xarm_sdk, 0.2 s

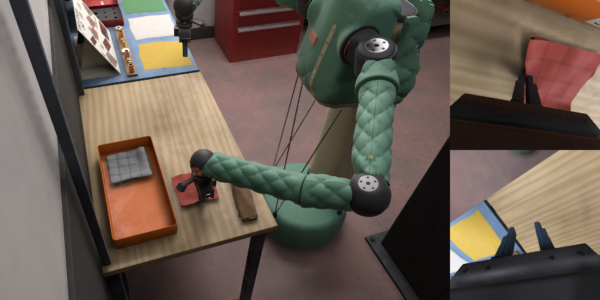R 619 -307 1062, 0 0 -100, 26 97 0, 40. L 725 353 871, 0 -7 -100, 5 -100 7, 5. Base. Camera 966 1176 2011, -25 -65 -72, -95 31 5
right.set_servo_cartesian([619.2, -306.9, 1062.2, 179.8, 0.0, 165.2])
right.set_gripper_position(307)
left.set_servo_cartesian([725.2, 353.0, 870.7, 175.9, 0.4, 2.9])
left.set_gripper_position(40)
base.move(0.0, 0.0, 0.0)

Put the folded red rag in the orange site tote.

right.set_servo_cartesian([619.1, -307.0, 1062.2, 179.8, 0.0, 165.2])
left.set_servo_cartesian([725.0, 352.3, 876.6, 176.5, 0.2, 3.3])
left.set_gripper_position(0)
